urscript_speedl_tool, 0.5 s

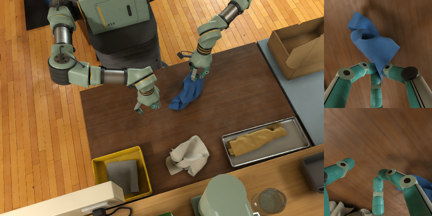R -127 1068 502, 0 100 1, 85 -1 52, 31, tips 0 -52 147, 8 4 147, -7 4 147. L 71 1042 627, -20 96 -22, -53 8 84, 2, tips 0 8 146, 7 -7 146, -6 -8 146. Base. Camera 1953, -7 91 42, 100 7 0

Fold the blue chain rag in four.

speedl(in_tool([-0.003, 0.017, 0.006, 0.01, -0.01, -0.03]), a=5) # right
rq_move(203) # right
set_thumb([0.000, 0.000, 0.000]) # right
set_index([0.000, 0.000, 0.000]) # right
set_middle([0.000, 0.000, 0.000]) # right
speedl(in_tool([0.000, 0.000, 0.000, 0.00, 0.00, 0.00]), a=5) # left
rq_move(255) # left
set_thumb([0.000, 0.000, 0.000]) # left
set_index([0.000, 0.000, 0.000]) # left
set_middle([0.000, 0.000, 0.000]) # left
set_base([0.000, 0.000, 0.000])
